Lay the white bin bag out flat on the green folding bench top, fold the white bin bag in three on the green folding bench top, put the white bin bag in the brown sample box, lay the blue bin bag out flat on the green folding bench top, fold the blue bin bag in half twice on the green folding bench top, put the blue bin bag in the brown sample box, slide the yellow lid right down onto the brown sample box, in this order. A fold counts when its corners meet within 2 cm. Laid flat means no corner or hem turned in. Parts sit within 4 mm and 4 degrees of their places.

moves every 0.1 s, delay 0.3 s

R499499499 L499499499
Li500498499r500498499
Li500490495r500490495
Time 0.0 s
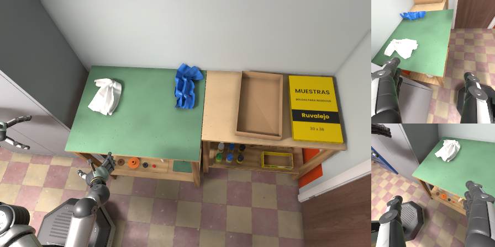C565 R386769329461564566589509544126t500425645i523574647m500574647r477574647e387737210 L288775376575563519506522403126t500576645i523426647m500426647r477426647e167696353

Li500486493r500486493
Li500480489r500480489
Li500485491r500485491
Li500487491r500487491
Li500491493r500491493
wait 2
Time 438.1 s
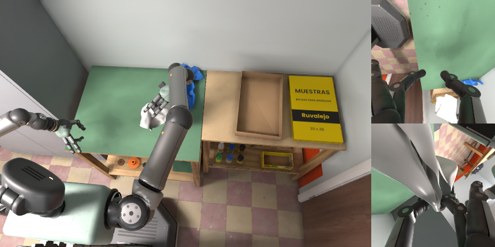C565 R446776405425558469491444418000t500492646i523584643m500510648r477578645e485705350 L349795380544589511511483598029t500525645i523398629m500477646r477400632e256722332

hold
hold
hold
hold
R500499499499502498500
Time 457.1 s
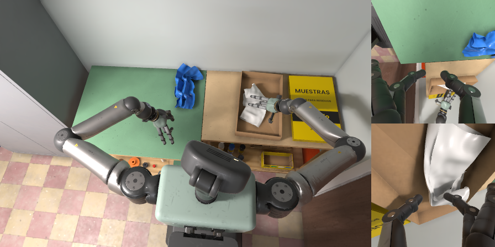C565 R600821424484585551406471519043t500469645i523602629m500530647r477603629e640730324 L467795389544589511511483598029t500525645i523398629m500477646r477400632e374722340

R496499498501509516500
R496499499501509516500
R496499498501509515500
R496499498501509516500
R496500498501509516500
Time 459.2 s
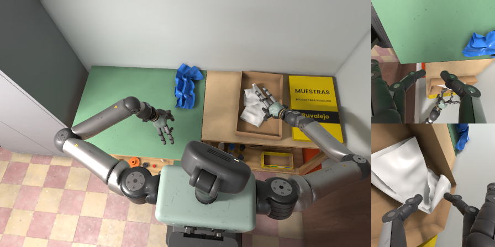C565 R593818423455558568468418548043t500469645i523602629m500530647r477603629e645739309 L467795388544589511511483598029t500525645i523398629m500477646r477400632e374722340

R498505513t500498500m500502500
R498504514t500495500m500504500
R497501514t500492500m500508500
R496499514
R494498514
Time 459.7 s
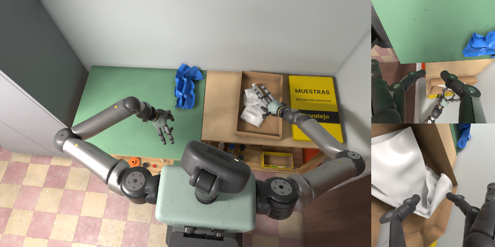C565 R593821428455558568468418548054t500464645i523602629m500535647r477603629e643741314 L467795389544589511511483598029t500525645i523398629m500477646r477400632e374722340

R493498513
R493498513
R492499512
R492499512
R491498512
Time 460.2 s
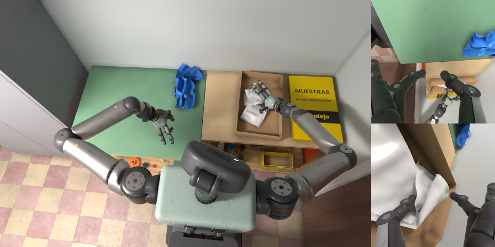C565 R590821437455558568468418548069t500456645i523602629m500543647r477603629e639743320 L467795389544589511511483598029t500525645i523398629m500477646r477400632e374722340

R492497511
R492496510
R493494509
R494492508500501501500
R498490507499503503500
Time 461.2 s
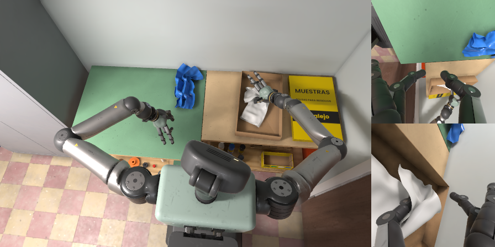C565 R584816448456557569474418551069t500456645i523602629m500543647r477603629e633744329 L467795389544589511511483598029t500525645i523398629m500477646r477400632e374722340

R515490505495509507500
R516492506495509507500
R518493507495509507500
R517494507495509507500
R517496506496509507500
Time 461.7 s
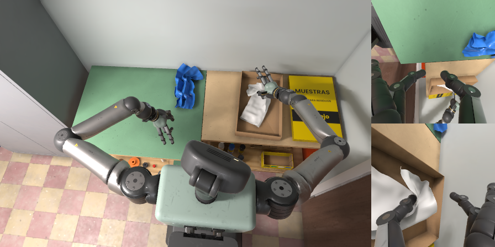C565 R591810452459558570494421561069t500456645i523602629m500543647r477603629e634742329 L467795389544589511511483598029t500525645i523398629m500477646r477400632e374722340

R517499506496509507500
R517502506496509506500
R517503506496508505500
R517504505496507505500
R518504506496508505500
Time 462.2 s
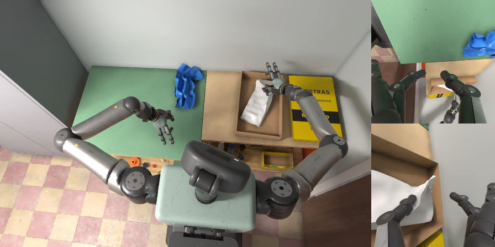C565 R601809456464559572515428567069t500456645i523602629m500543647r477603629e633742331 L467795388544589511511483598029t500525645i523398629m500477646r477400632e374722340

R517506506496508505500
R516506505496507504500
R515506504497506503500
R513505504497506503500
R511501500496506503500
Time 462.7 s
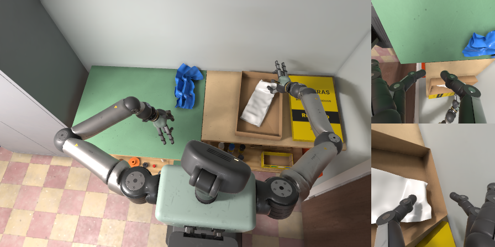C565 R611812460468562572532436569069t500456645i523602629m500543647r477603629e630743334 L467795389544589511511483598029t500525645i523398629m500477646r477400632e374722340

R508494497495506502500
R505486492494506501500
R501478487493506501500e510482496
R499476485492505501500e509480496
R499477487493505500500e505487498
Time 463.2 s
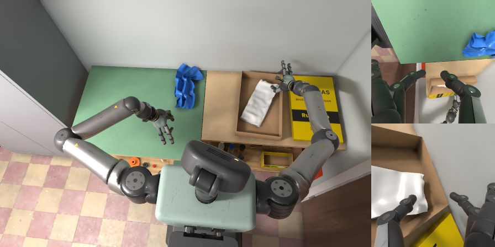C565 R617813461473566570543443570069t500456645i523602629m500543647r477603629e627743337 L467795389544589511511483598029t500525645i523398629m500477646r477400632e374722340

R499483490495504500500e503491499
R498490493497502501500
R499494497
R500497498499500500500
hold
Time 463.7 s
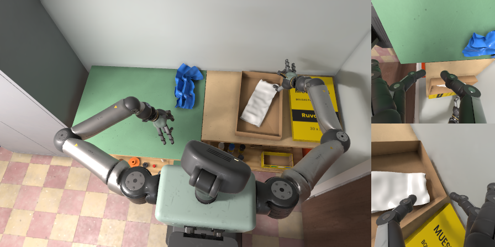C565 R617803455479574564550452572069t500456645i523602629m500543647r477603629e632735334 L467795388544589511511483598029t500525645i523398629m500477646r477400632e374722340

hold
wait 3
B500503500
B499514500
B498528501
B496541501
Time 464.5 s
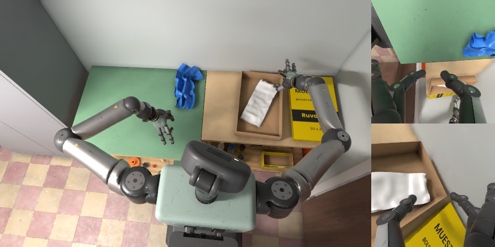C565 R617802454479574563550453572069t500456645i523602629m500543647r477603629e633734334 L467795389544589511511483598029t500525645i523398629m500477646r477400632e374722340

B495551502
B495557502
B496557502
B496554501
B496545501
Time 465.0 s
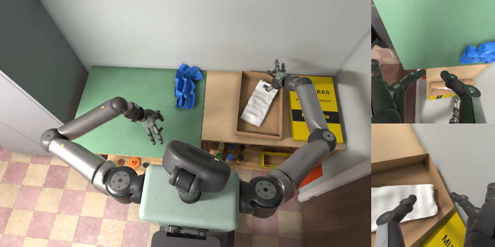C565 R600802455478574563550453573069t500456645i523602629m500543647r477603629e615734335 L449795389543589511511483598029t500525645i523398629m500477646r477400632e356722340

B497535501
B499521501
B500507500
hold
hold
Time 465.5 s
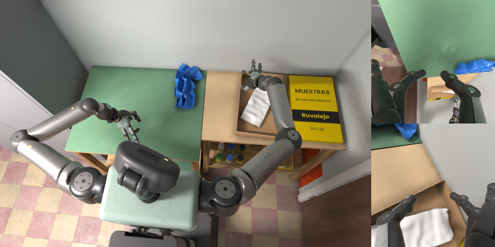C565 R570801457478575563550453573069t500456645i523602629m500543647r477603629e588734336 L420795389544589511510483598029t500525645i523398629m500477646r477400632e329722340

hold
hold
hold
hold
hold
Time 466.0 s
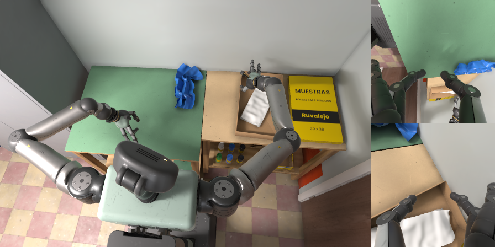C565 R570802457478574563550453573069t500456645i523602629m500543647r477603629e586734336 L420795390543589511510483598029t500525645i523398629m500477646r477400632e328722341

R501500499
hold
R498495499502497498500t500503500m500498500 L500499500501501500500
R494485501506490494500t500506500m500494500 L501500502502503501500
R490477503509483490500t500509500m500491500 L503501503503506501500
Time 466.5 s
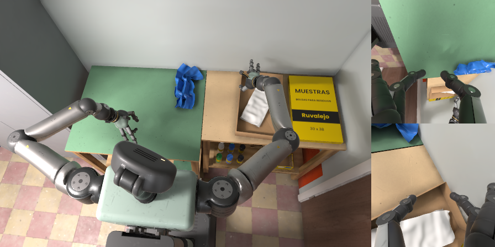C565 R570802457478574563550453573069t500456645i523602629m500543647r477603629e586734336 L420795390544589511510483598029t500525645i523398629m500477646r477400632e327722340

R489477500510479488500t500511500m500489500 L505501504503507501500
R489480496510477487500t500512500m500488500 L506501505503507501500
R489482493510477487500t500512500m500488500 L507500505504508502500
R487484489510477486500t500503499i500499501m500495499r500499501 L508499505505509502500
R488487487509477485500t500501500i500501500m500499500r500499500 L508498505505509502500
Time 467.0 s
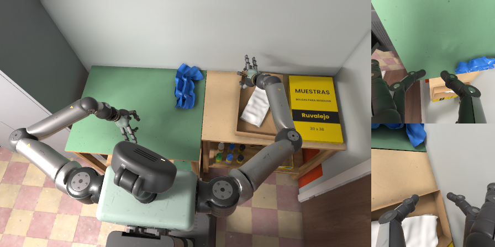C565 R566794458473570566525439575054t500463645i523602629m500535647r477603629e588731335 L421795391543589511518479596029t500525645i523398629m500477646r477400632e329722343

R487489486509476485500t500502500m500498500r500500499 L509497505505509502500
R487492485508475484500t500502500m500498500r500500499e502488498 L510497505505510503500
R487493484508475484500t500505499i500498502m500492498r500498502e502487499 L510497505506510503500
R486494485509476483500t500501500i500501499m500498500r500501500e502489499 L510496506506510503500
R485495486509476482500t500501500i500501499m500499500 L511495505506510504500
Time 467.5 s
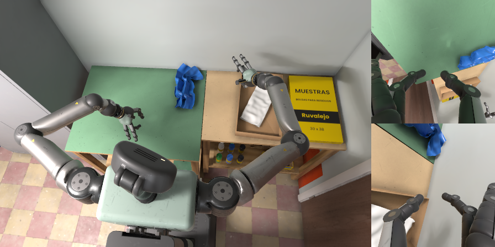C565 R560787453463567564479426564037t500471645i523603629m500526646r477601630e592727330 L425795394542590511533473591029t500525645i523398629m500477646r477400632e333722348

R483495488509475481500t500504499i500499500m500495499r500498502 L511494505506510504500
R482497488509474480500t500501500i500501499m500501500r500499500 L511494506506511505500
R482497489509474480500i500503497m500502501r500500499 L511494506507511505500
R481497491509473479500i500503498r500502498 L511493506507511505500
R480497491509472478500i500504496 L511493506507511506500
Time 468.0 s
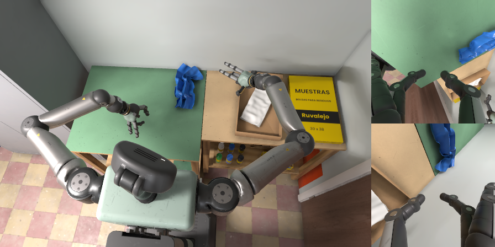C565 R551784445456570556429435525029t500474644i523601631m500521646r477602629e593721329 L431793398538591513554466577029t500525645i523398629m500477646r477400632e339720355

R480498492509472478500i500503498 L510493506507511506500
R479498492509471477500e489483514 L510493506507511506500
R479499492509470477500e487481515 L509493507507511506500
R479498492509469477500e486482515 L509494507508510506500
R479499492508468477500e485482515 L508494507508510507500
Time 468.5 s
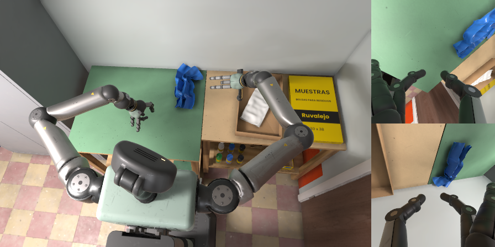C565 R541783440459578547409469472030t500475644i523602629m500523647r477603629e590714333 L437790403532593517572464559029t500525645i523398629m500477646r477400632e347717363

R480500492507468478500 L508495508507511507500
R481500492507467478500 L509496509507511507500
R481501492507467478500 L509497508507510507500e517489509
R482501492507467478500 L509497508507510507500e518484508
R482502491507466479500 L509498509507511507500e518484507
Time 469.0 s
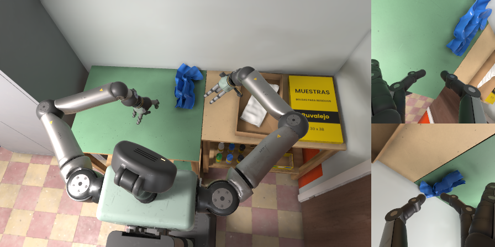C565 R532783436468586539434509425030t500475644i523602630m500523647r477603629e583704340 L442787407525594524586467540029t500525645i523398629m500477646r477400632e356713369

R482503492506465480500 L509500509507511506500e516490506
R482505493505466481500 L509502509506510506500
R482506494505467481500 L510503510505511506500
R482507494505468482500 L510505510505511505500
R482509494505468483500e478490512 L510507509505510505500
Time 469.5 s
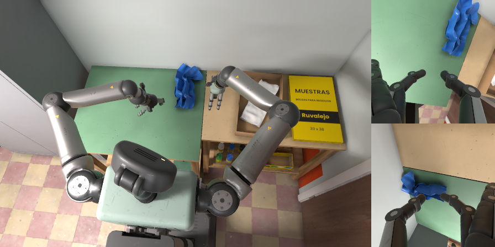C565 R521785431481592534509536407030t500475644i523602630m500523647r477603629e574695346 L447787414518593532596477515029t500525645i523398629m500477646r477400632e365706373

R482510495505469484500e480494512 L511509507505510505500
R483511495505470485500e485504512 L511510507504510505500
R483514495504472486500e489510511 L510512508503510504500
R484516495504473487500e490514511 L510514508503510504500
R485516494504474488500e491512509 L508515507503509504500e509515505
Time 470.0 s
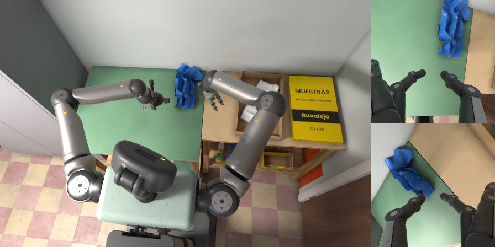C565 R512790429491593535572530437030t500475644i523602630m500523647r477603629e563689352 L453790420515592537599487493029t500525645i523398629m500477646r477400632e374706376

R486517493504476489500e494514508 L508517505502509503500
R488519492503478490500e495516508 L506518504502508503500
R490520491503479491500 L505519504502507503500
R494520491502481492500e497513505 L505520503501507503500
R497518491501485494500e502517503 L503518502500506502500
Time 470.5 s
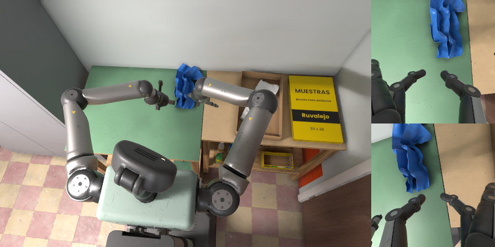C565 R503799426494592539598513484030t500475644i523602630m500523647r477603629e559695357 L458799424515591538597495474029t500525645i523398629m500477646r477400632e380711379

R498509495501492497500e502513502 L501509501500503501500
hold
hold
hold
R500499499
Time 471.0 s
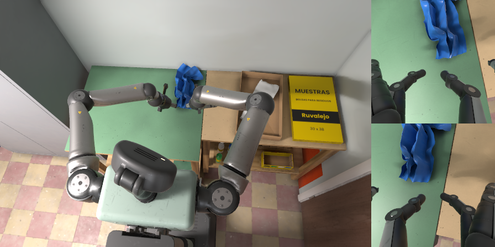C565 R500809422494592540599500515030t500475644i523602630m500523647r477603629e558702359 L460808426515591538593500464029t500525645i523398629m500477646r477400632e383716380

hold
hold
L499499499
hold
L499499499
hold
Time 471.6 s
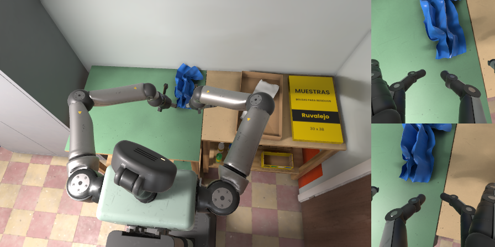C565 R500809422494591540599500515030t500475644i523602630m500523647r477603629e558702359 L460808426515591538593500464029t500525645i523398629m500477646r477400632e383716380

Rm500499500 Lr500497497
R498502502500499500500t500503501m500497500 L501502502500502500500
R497506506499496500500t500502500i500500499m500495499r500499501 L503506506499504501500t500497499i500501501m500505499r500498498
R494513513498493500500t500499500i500501499m500499500r500500501 L507513511498507501500t500498500i500499500m500501500r500497497
R491520520497489499500t500502500 L511519518497510501500t500499500m500501500r500497497
R491524523496488499500m500501500 L511524520497511502500t500496499i500502502m500505499r500498498
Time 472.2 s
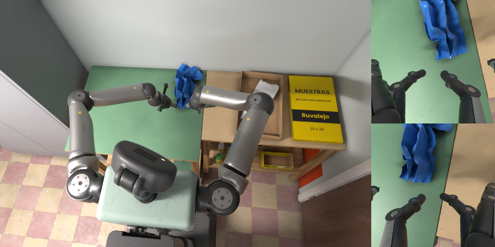C565 R500809423493592540599500517027t500476645i523602630m500521647r477603629e558703359 L460809427515592537592500462029t500525645i523398629m500477646r477400632e383716380

R492525520497490499500i500503497 L510525518497510502500t500499501i500501500m500501501r500496497
R494524514499494500500r500501499 L507524512498507501500t500498500m500502500
R496521508500497500500r500502498 L504522506t500501501i500498498m500498501
R498519504500499500500i500503497 L502519503t500500501i500498498
R499517502 L501517502t500501500
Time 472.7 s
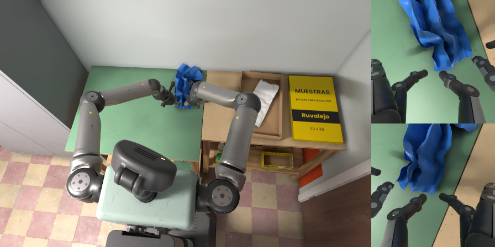C565 R495822434488594532594500534024t500478645i523601631m500520646r477601631e549711364 L466822437519594528584500446022t500522645i523400631m500481646r477400632e393722382

R499514502 L501513502t500499500
R500508502 L501509501t500500499
R500503499 Li500497498
R500500499 L500500499
Li500496496
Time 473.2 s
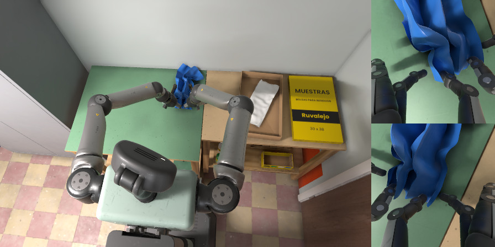C565 R494831436487594532593501536024t500478645i523600631m500520646r477601631e544719366 L467831439519594528584500445024t500522645i523402633m500480647r477398629e398728382

Lt500500501
hold
hold
hold
hold
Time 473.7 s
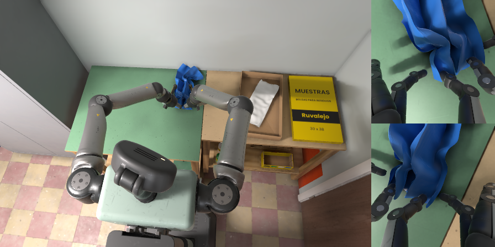C565 R494832437487594532593501536024t500478645i523600631m500520646r477601631e544719366 L467832439519594528584500445024t500522645i523398630m500480647r477397629e398729382

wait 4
Ri500502498r500502498 Lt500498500m500501500
Rt500504500m500496500 Lt500495500m500504500
Rt500505500m500495500 Lt500494500m500505500
Rt500505500 Lt500494500m500505500
Rt500505500i500503497m500495500 Lt500494500m500505500
Rt500505500m500495500 Lt500494500m500505500
Rt500505500m500495500 Lt500494500m500505500
Rt500505500m500495500 Lt500494500m500505500
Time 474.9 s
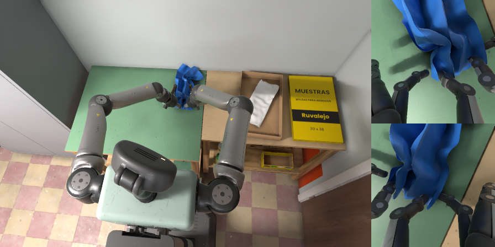C565 R494832437487594532593501536015t500483645i523599632m500516646r477600631e544719366 L467832439519594528584500445013t500516645i523398629m500485647r477397629e398729382

Rt500505500m500495500 Lt500494500m500505500
Rt500505500m500495500 Lt500494500m500505500
Rt500505500m500495500 Lt500494500m500506500
Rt500505500m500495500 Lt500493499m500507499
Rt500505500m500494500 Lt500496498m500504498
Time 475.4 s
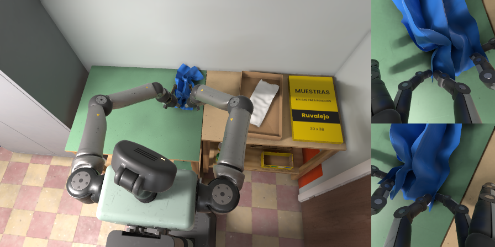C565 R494832437487594532593501536002t500489645i523599632m500509647r477600631e544719366 L467832439519594528584500445000t500508646i523398629m500491647r477397629e398729382

Rt500506499m500493499 Lt500491496i500501501m500511495r500501501
Rt500504498m500494497 Lt500488495i500504504m500516493r500505504
Rt500508497i500502498m500488495r500501499 Lt500487494i500506505m500519492r500506505
Rt500511495i500499501m500483492r500498502 Li500506505r500506505
Rt500512494i500496503m500482491r500494504 Li500506505r500506505
Ri500494504r500493505 Li500506505r500506505
